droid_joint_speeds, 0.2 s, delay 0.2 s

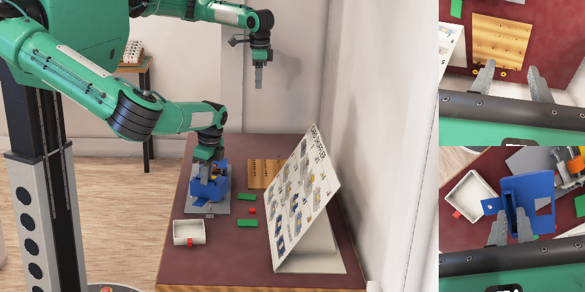R joints 67 1 -107 87 -108 72 -91, 422 119 143, -9 0 -100, -5 100 1, 15. L joints -15 77 10 118 76 -91 50, 415 504 334, 0 0 -100, -43 90 0, 50. Torso joints 870. Base. Camera 1129 -1153 902, -42 81 -41, 89 46 0

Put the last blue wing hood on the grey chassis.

[-0.04, -0.33, -0.04, -0.31, 0.07, 0.05, -0.48, 1.00, 0.03, 0.01, -0.03, 0.01, 0.00, 0.00, 0.02, 0.55, 0.000, 0.000, 0.000, 0.00]
